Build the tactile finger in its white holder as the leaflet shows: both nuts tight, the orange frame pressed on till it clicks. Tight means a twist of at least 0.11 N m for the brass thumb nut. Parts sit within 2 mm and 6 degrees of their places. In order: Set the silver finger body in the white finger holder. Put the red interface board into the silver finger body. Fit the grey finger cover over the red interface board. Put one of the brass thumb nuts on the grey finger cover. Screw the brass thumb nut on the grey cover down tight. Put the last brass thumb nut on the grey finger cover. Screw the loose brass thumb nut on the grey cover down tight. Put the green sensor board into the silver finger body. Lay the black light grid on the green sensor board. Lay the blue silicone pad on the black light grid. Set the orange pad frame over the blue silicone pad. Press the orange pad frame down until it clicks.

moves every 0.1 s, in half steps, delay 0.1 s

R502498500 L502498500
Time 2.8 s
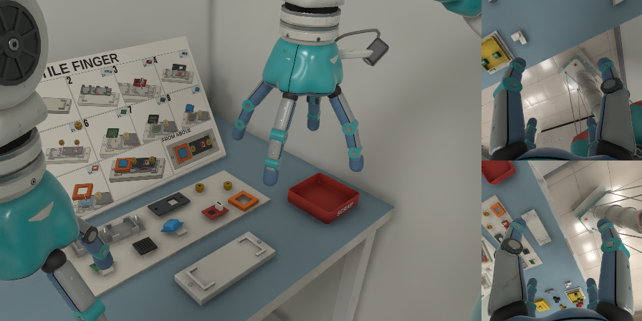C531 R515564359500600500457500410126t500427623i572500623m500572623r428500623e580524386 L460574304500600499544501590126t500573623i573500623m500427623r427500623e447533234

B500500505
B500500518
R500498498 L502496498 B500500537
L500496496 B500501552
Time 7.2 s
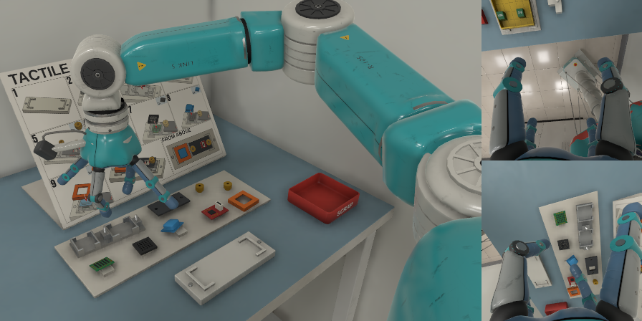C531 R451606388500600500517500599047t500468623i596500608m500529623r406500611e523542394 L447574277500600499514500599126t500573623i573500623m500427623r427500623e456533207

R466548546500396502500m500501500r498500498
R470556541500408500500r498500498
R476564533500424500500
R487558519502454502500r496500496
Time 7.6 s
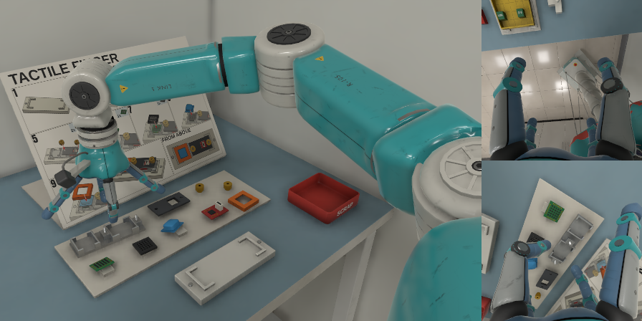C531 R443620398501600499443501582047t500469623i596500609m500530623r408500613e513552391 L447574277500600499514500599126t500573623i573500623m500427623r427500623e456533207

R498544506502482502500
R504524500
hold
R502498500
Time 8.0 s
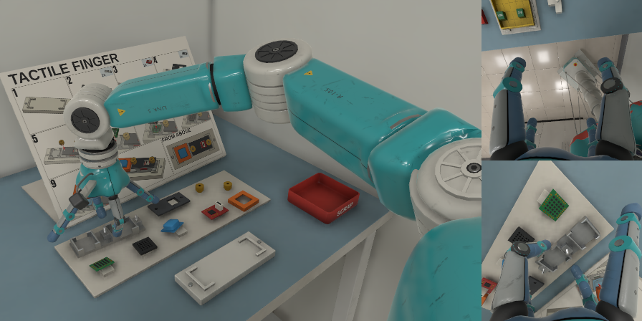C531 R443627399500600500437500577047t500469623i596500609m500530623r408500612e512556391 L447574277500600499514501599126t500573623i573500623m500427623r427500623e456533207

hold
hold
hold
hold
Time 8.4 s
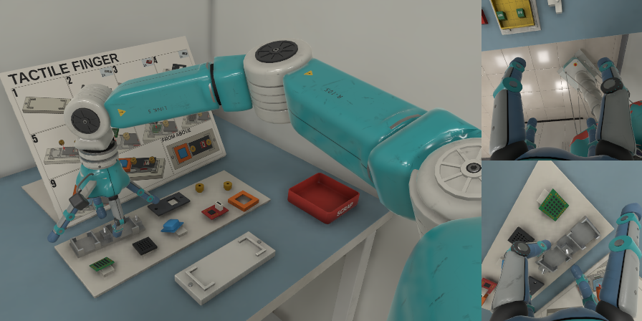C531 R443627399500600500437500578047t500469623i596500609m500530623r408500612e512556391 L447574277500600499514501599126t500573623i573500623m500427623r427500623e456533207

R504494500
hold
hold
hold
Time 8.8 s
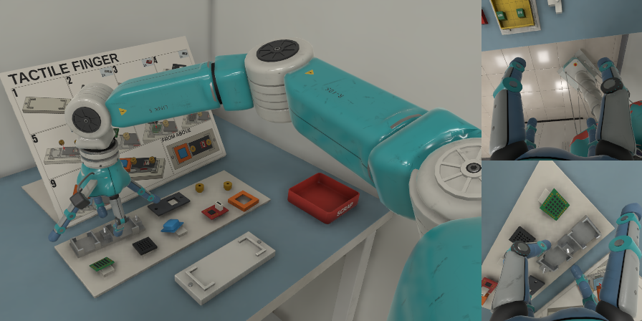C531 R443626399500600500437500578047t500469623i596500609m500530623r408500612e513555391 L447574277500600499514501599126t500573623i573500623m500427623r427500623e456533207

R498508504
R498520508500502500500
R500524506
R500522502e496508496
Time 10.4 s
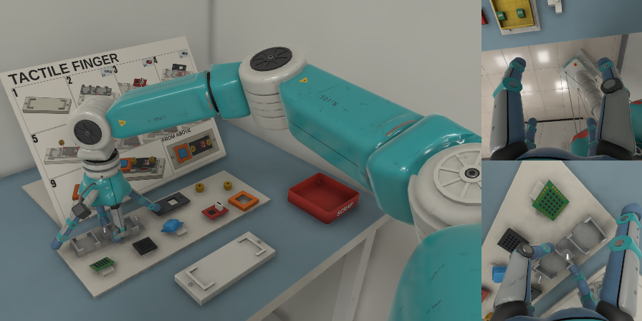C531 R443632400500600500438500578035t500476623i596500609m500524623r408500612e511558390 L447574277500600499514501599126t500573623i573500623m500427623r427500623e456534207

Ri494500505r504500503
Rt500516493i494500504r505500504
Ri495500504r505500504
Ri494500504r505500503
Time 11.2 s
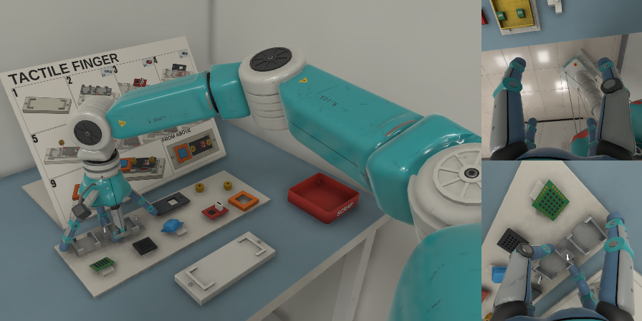C531 R443632400500600500438500578034t500477622i583500619m500524623r415500618e511558390 L447574277500600499514501599126t500573623i573500623m500427623r427500623e456534207

R500496498
Ri496500502
hold
hold
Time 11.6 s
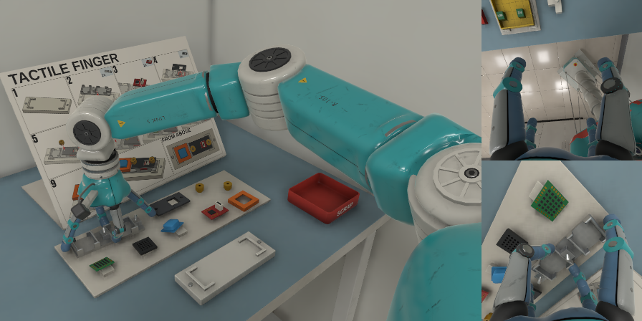C531 R443632400500600500438500578034t500477622i579500620m500524623r418500619e511558390 L447574277500600499514501599126t500573623i573500623m500427623r427500623e456534207

R502476500i497500501
R508456500
R534452492500498500500
R565462483500496500500
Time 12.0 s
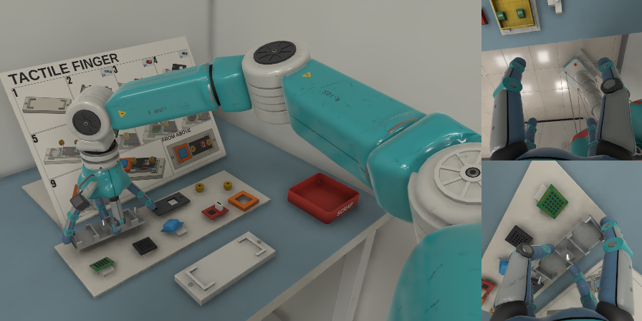C531 R444627400500600500437500578034t500477622i576500622m500524623r418500619e512556391 L447574277500600499514501599126t500573623i573500623m500427623r427500623e456534207

R587476478
R601488475500496500500
R603496473498494500500
R605496473498494500500
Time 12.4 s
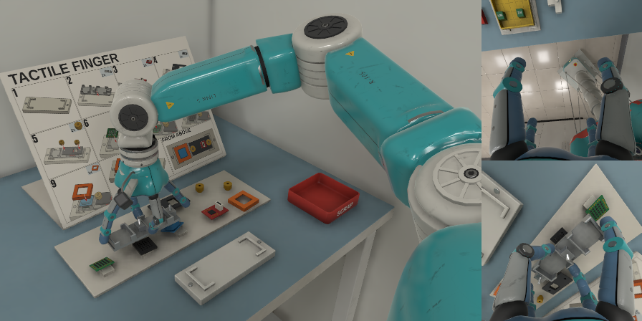C531 R463623395500600501435499576034t500477622i576500622m500524623r418500619e529548396 L447574277500600499514501599126t500573623i573500623m500427623r427500623e456534207

R605496473
R605496473500496500500
R599496475500494498500
R591498478
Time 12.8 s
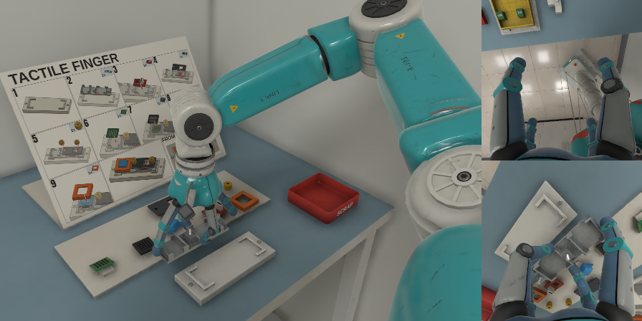C531 R485623389499600500433499574034t500477622i576500622m500524623r418500619e548540397 L447574277500600499514501599126t500573623i573500623m500427623r427500623e456534207

R563508483498498500500
R536516490498498500500
R514512495
R504502500
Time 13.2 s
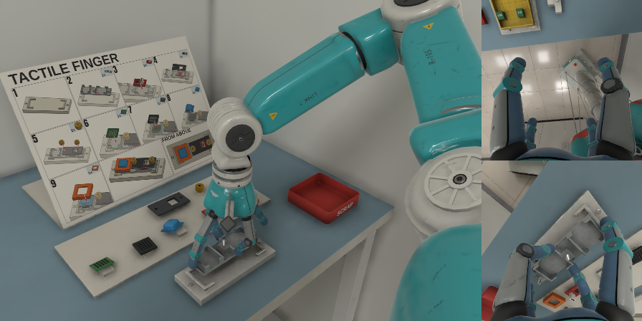C531 R497626386500600499431500572034t500477622i576500622m500524623r418500619e558535395 L448574277500600499514501599126t500573623i573500623m500427623r427500623e456534207

hold
hold
R504506496498500502500
R504516492496502504500
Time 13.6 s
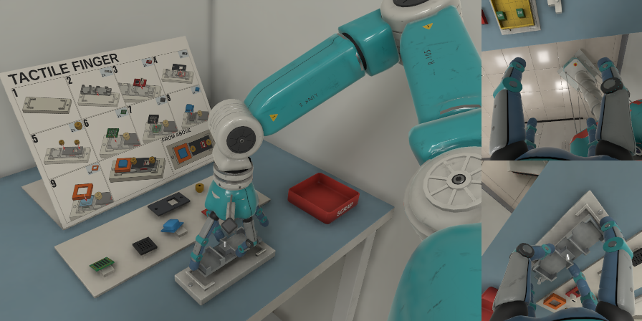C531 R497627385499600499431500572034t500477622i576500622m500524623r418500619e558535395 L447574277500600499514501599126t500573623i573500623m500427623r427500623e456534207

R504518494
R504514498
R502506500
Rt500511495m500482492
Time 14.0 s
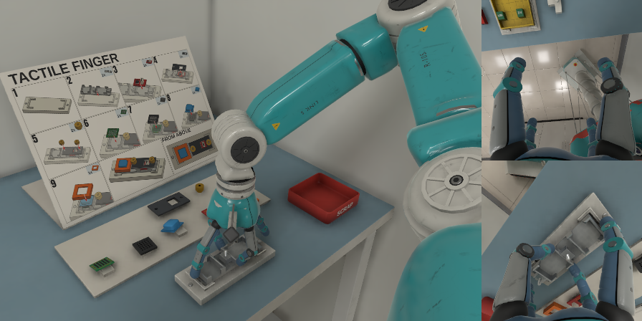C531 R498630384498600498432500573033t500477622i576500622m500524623r418500619e557536396 L447574277500600499514501599126t500573623i573500623m500427623r427500623e456534207

Rt500504499m500494498
Rt500499500m500501500
Rt500498500m500502500
Rt500497500m500503500
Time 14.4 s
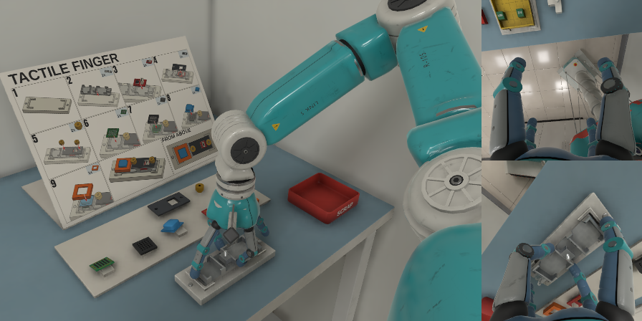C531 R498630384498600498432500573037t500475623i576500622m500526623r418500619e557536396 L447574277500600499514501599126t500573623i573500623m500427623r427500623e456534207

Rt500497500m500503500
hold
Ri508500496r495500496
Rt500499500i512500494r492500495
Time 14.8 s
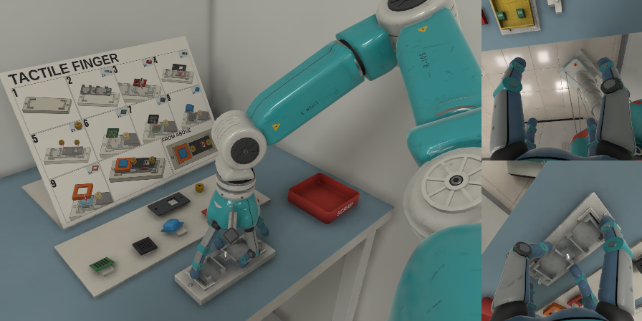C531 R498630384498600498432500573043t500472623i576500622m500528623r418500619e557536396 L447574277500600499514501599126t500573623i573500623m500427623r427500623e456534207

Rt500499500i512500493r492500494
Ri511500493r490500493
Rt500499500i509500493r492500494
Ri508500494r494500495
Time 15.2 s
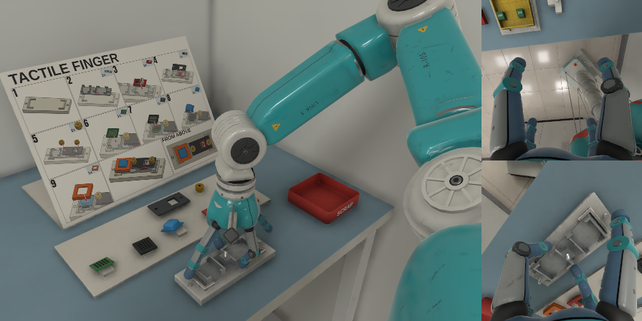C531 R498630384498600498432500573044t500471623i589500614m500529623r409500613e557536396 L447574277500600499514501599126t500573623i573500623m500427623r427500623e456534207

R500494500
R500478502i503500497r499500499
R500462510t500504500m500496500
R494464540502500500500t500510500m500495500
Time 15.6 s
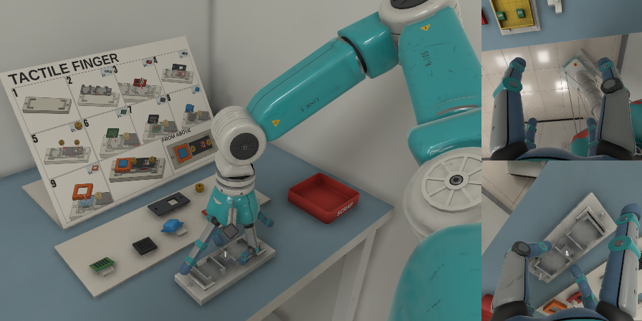C531 R497627385498600498432500573044t500471623i595500610m500529623r406500611e558535395 L447574277500600499514501599126t500573623i573500623m500427623r427500623e456534207

R486478575502498498500i502500498m500495500
R483490595t500505500m500495500
R481498601t500503500m500495500
R483498599502500498500t500499500m500497500
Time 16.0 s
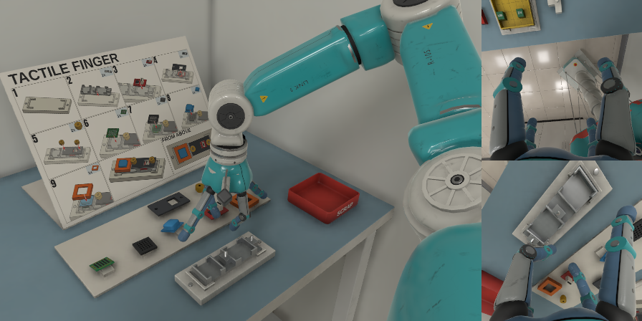C531 R494624404499600498431501572029t500480623i593500611m500522623r406500610e557536396 L447574277500600499514501599126t500573623i573500623m500427623r427500623e456534207

R484498589t500505498i502500498m500494497r499500499
R487498571504500500500t500501500i503500497m500497500r498500498
R492498548t500505498i502500498m500493497r499500499
R497496524t500508497i500500499m500487495r501500501
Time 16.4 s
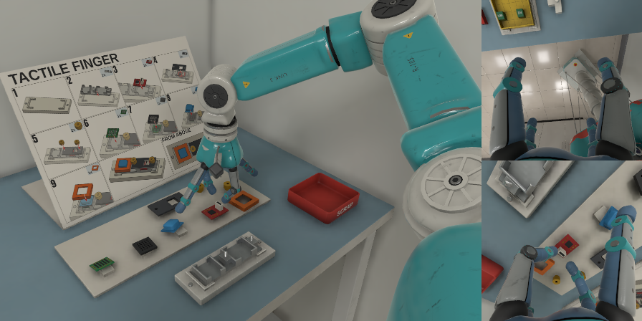C531 R491624420500600500431500572022t500483622i593500612m500518622r406500611e552539397 L447574277500600499514500599126t500573623i573500623m500427623r427500623e456534207

Rt500498501i503500497m500501501r498500498
R502498500t500496502r497500497
Ri504500497r497500497
Rr497500497
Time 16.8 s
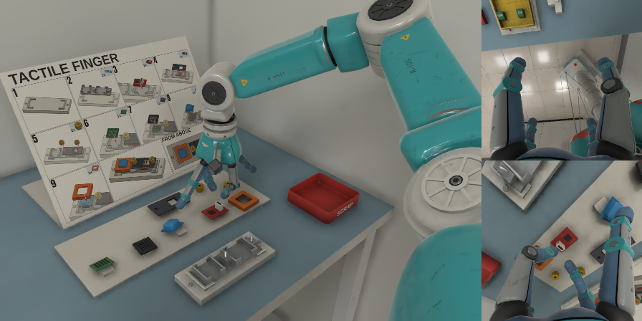C531 R490623421500600500431499572020t500482623i592500613m500516622r406500611e551540397 L447574277500600499514501599126t500573623i573500623m500427623r427500623e456534207

hold
Ri503500497
R502500500
hold
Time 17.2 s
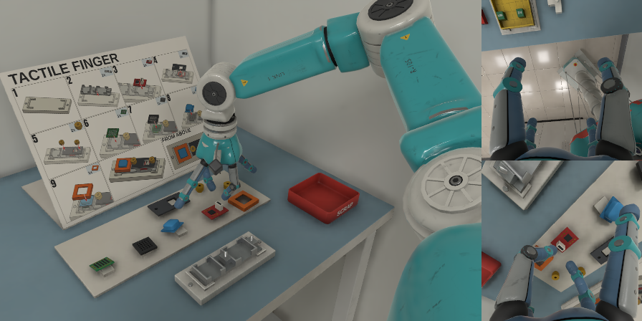C531 R491624421500600501431499572024t500481623i595500609m500518623r406500611e551540397 L447574277500600499514501599126t500573623i573500623m500427623r427500623e456534207

hold
hold
R502510494
R501522488498500498500
R502528492
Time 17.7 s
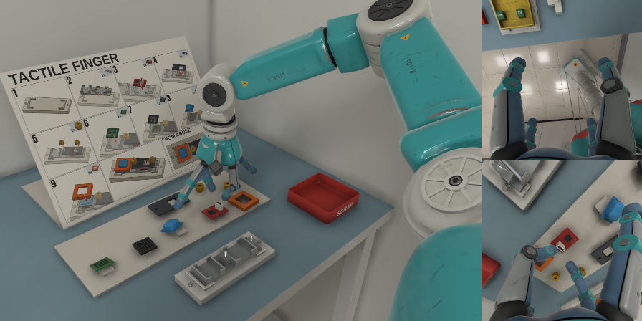C531 R491625421500600501431499572024t500481623i596500608m500519623r406500611e551540397 L447574277500600499514501599126t500573623i573500623m500427623r427500623e456534207

R502524498
R502514500
hold
hold
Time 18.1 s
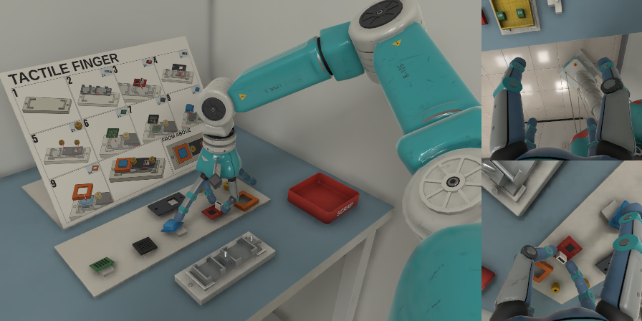C531 R491630420501600500431501572024t500481623i596500608m500519623r406500611e549542398 L447574277500600499514501599126t500573623i573500623m500427623r427500623e456534207

Rt500504500m500496500
Rt500505500m500495500
Rt500505500m500495500
Rt500505500m500495500
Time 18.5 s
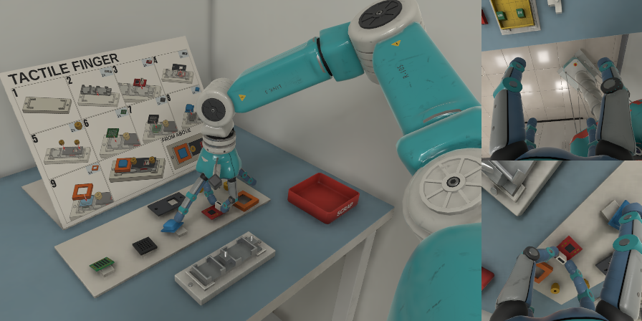C531 R491630420501600500431501572016t500486623i596500608m500515623r406500611e549542398 L447574277500600499514501599126t500573623i573500623m500427623r427500623e456534207

Rt500505500m500495500
Rt500501499m500498499
Rt500504497i499500501m500492495r498500498
Rt500508495i496500504m500486492r501500501
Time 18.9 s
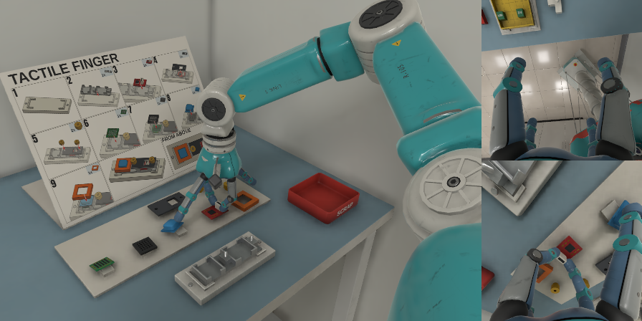C531 R491630420501600500431501572013t500487623i596500608m500513623r406500611e549542398 L447574277500600499514501599126t500573623i573500623m500427623r427500623e456534207

Rt500512493i495500504m500483490r504500503
Rt500511494i495500504m500485492r505500504
Rt500511494i495500504r505500504
Ri495500504r506500504
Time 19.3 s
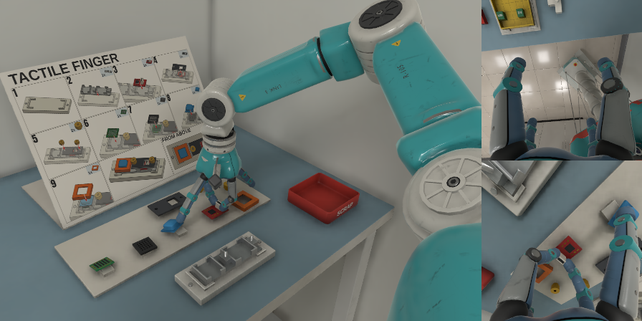C531 R491630420501600500431501572011t500488622i591500613m500512622r410500614e549542398 L447574277500600499514501599126t500573623i573500623m500427623r427500623e456534207

Ri494500504r504500503
R502494500
R502478500i494500504r503500502
R504460494i494500503r501500501
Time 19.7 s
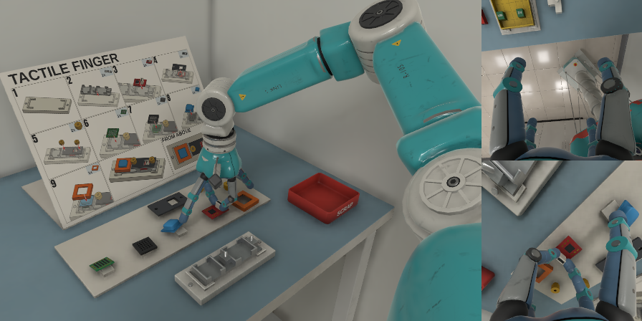C531 R491630420501600500431501572011t500488622i585500617m500512622r414500617e549542398 L447574277500600499514501599126t500573623i573500623m500427623r427500623e456534207

R513456469
R523460443i496500502
R534474420i495500502
R540490408
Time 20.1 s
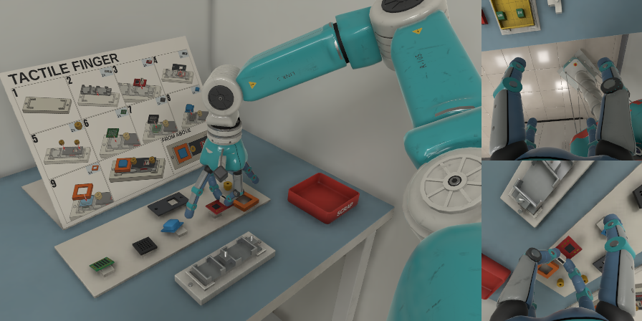C531 R495621409501600500431501572011t500488622i579500620m500512622r416500618e557535395 L447574277500600499514501599126t500573623i573500623m500427623r427500623e456534207

R538496406
R534498416e530488491
R523508441
R512514465
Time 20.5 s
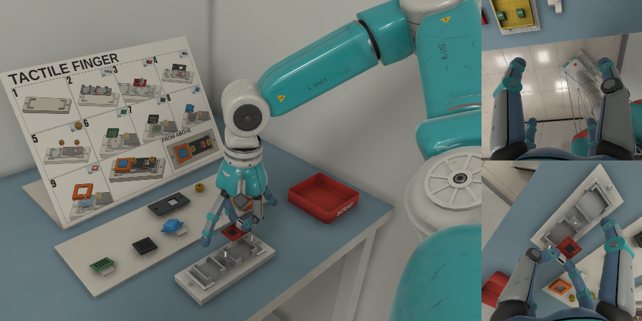C531 R502622391500600500431500572011t500488622i576500621m500512622r416500618e563532393 L448574277500600499514501599126t500573623i573500623m500427623r427500623e456534207

R507512486
hold
hold
R502498500
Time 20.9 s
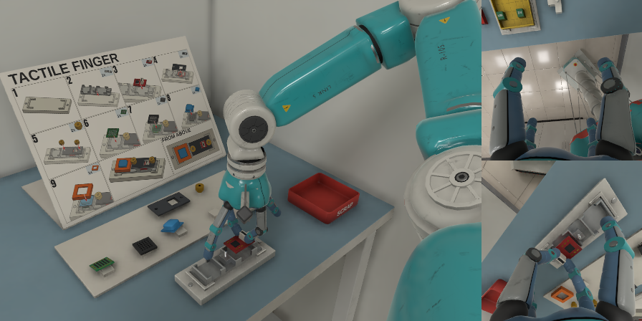C531 R503624389501600499431501572011t500488622i576500621m500512622r416500618e563532393 L447574277500600499514501599126t500573623i573500623m500427623r427500623e456534207

R502500500
R502508500498500500500
R502516500496500500500
R502518500496500500500
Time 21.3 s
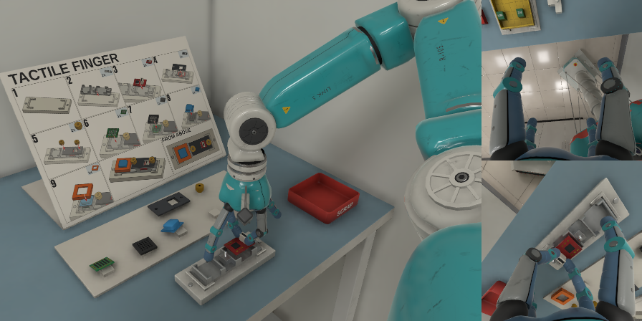C531 R503626389501600498431502573011t500488622i576500621m500512622r416500618e562533394 L447574277500600499514501599126t500573623i573500623m500427623r427500623e456534207

R500514500
R502508500
Rt500508496m500489494
Rt500503499m500496498
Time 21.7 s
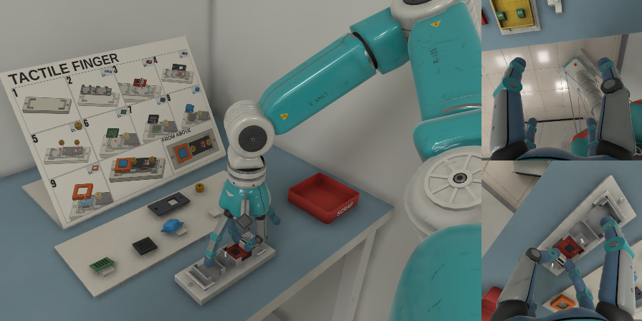C531 R503628389501600497431503573011t500488622i576500621m500512622r416500618e561533394 L447574277500600499514501599126t500573623i573500623m500427623r427500623e456534207

Rt500499500m500501500
Rt500498500m500502500
Rt500497500m500503500
hold
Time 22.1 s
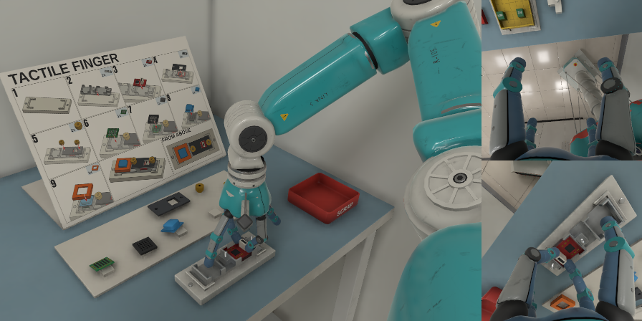C531 R503628389501600497431503572015t500486623i576500621m500514623r416500618e561533394 L447574277500600499514501599126t500573623i573500623m500427623r427500623e456534207

Rt500497500i501500499m500502500
Rm500502500
Rt500497500
Ri501500500
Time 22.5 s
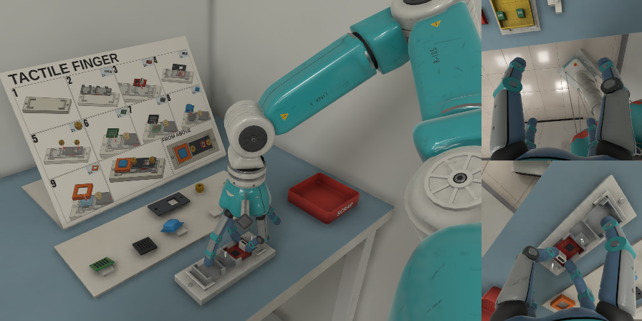C531 R503628389501600497431503572018t500485622i576500621m500516622r416500618e561533394 L447574277500600499514501599126t500573623i573500623m500427623r427500623e456534207

hold
hold
R500480500t500498501
R494466506t500492502i504500498m500507501r496500498
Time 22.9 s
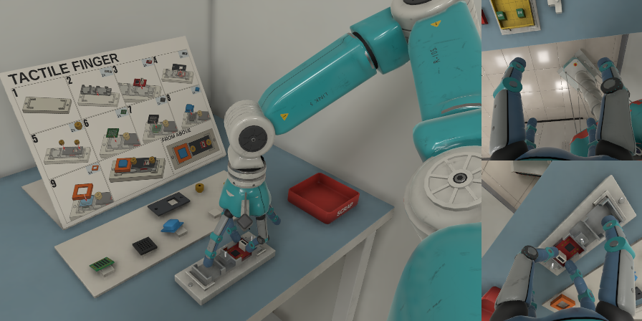C531 R503627389501600497431503572020t500483622i577500621m500516622r416500618e562533394 L447574277500600499514501599126t500573623i573500623m500427623r427500623e456534207

R473470525498502502500t500486501i511500494m500514501r495500496
R452484546498506504500t500488500i514500492r491500493
R439494559498508504500i513500491r491500493
R433498563498508504500i509500493r492500494
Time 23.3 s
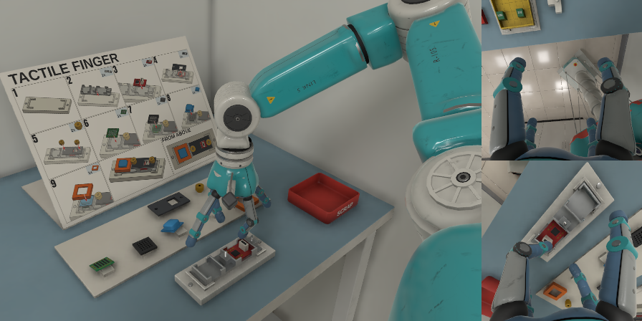C531 R495623396499600496433502574043t500471623i588500615m500528623r411500614e560534395 L447574277500600499514501599126t500573623i573500623m500427623r427500623e456534207

R431498565498508506500i506500495r495500496
R431498565498508506500
R433498565498508506500r499500499
R433498565498508506500
